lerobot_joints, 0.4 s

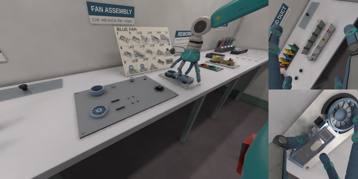R joints 37 97 -61 98 -87 56 -70, 375 -572 44, 10 -2 -99, -13 -99 0, 38, tips 0 -25 123, 85 0 117, 0 26 123, -84 0 118. L joints 11 64 62 144 -70 105 -65, 268 372 369, 69 -37 -62, -46 -89 1, 126, tips 0 73 123, 73 0 123, 0 -73 123, -73 0 123. Torso joints 438. Base. Head -38 32. Camera 147 -55 247, 67 -53 -52, -62 -79 0
{"right_j1.pos": 36.8, "right_j2.pos": 97.5, "right_j3.pos": -61.3, "right_j4.pos": 98.4, "right_j5.pos": -86.7, "right_j6.pos": 56.1, "right_j7.pos": -70.2, "right_grip.pos": 30, "right_thumb_x.pos": 0.0, "right_thumb_y.pos": -25.3, "right_thumb_z.pos": 122.8, "right_index_x.pos": 84.7, "right_index_y.pos": 0.0, "right_index_z.pos": 117.0, "right_middle_x.pos": 0.0, "right_middle_y.pos": 25.8, "right_middle_z.pos": 122.8, "right_ring_x.pos": -84.4, "right_ring_y.pos": 0.0, "right_ring_z.pos": 117.6, "left_j1.pos": 11.1, "left_j2.pos": 64.4, "left_j3.pos": 62.4, "left_j4.pos": 143.7, "left_j5.pos": -69.9, "left_j6.pos": 105.4, "left_j7.pos": -64.7, "left_grip.pos": 100, "left_thumb_x.pos": 0.0, "left_thumb_y.pos": 72.7, "left_thumb_z.pos": 123.1, "left_index_x.pos": 72.8, "left_index_y.pos": 0.0, "left_index_z.pos": 123.1, "left_middle_x.pos": 0.0, "left_middle_y.pos": -72.8, "left_middle_z.pos": 123.1, "left_ring_x.pos": -72.8, "left_ring_y.pos": 0.0, "left_ring_z.pos": 123.1, "t1.pos": 438.2, "forward.pos": 0.0, "left.pos": 0.0, "turn_left.pos": 0.0, "pan.pos": -38.1, "tilt.pos": 31.5}

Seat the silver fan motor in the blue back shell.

{"right_j1.pos": 38.6, "right_j2.pos": 100.0, "right_j3.pos": -59.7, "right_j4.pos": 102.5, "right_j5.pos": -88.3, "right_j6.pos": 57.9, "right_j7.pos": -65.1, "right_grip.pos": 23, "right_thumb_x.pos": 0.0, "right_thumb_y.pos": -20.9, "right_thumb_z.pos": 122.6, "right_index_x.pos": 96.0, "right_index_y.pos": 0.0, "right_index_z.pos": 108.1, "right_middle_x.pos": 0.0, "right_middle_y.pos": 19.2, "right_middle_z.pos": 122.3, "right_ring_x.pos": -96.4, "right_ring_y.pos": 0.0, "right_ring_z.pos": 108.6, "left_j1.pos": 11.0, "left_j2.pos": 64.3, "left_j3.pos": 62.4, "left_j4.pos": 143.7, "left_j5.pos": -70.0, "left_j6.pos": 105.4, "left_j7.pos": -64.7, "left_grip.pos": 100, "left_thumb_x.pos": 0.0, "left_thumb_y.pos": 72.7, "left_thumb_z.pos": 123.1, "left_index_x.pos": 72.8, "left_index_y.pos": 0.0, "left_index_z.pos": 123.1, "left_middle_x.pos": 0.0, "left_middle_y.pos": -72.8, "left_middle_z.pos": 123.1, "left_ring_x.pos": -72.8, "left_ring_y.pos": 0.0, "left_ring_z.pos": 123.1, "t1.pos": 438.2, "forward.pos": -0.1, "left.pos": 0.0, "turn_left.pos": 0.0, "pan.pos": -38.1, "tilt.pos": 31.5}
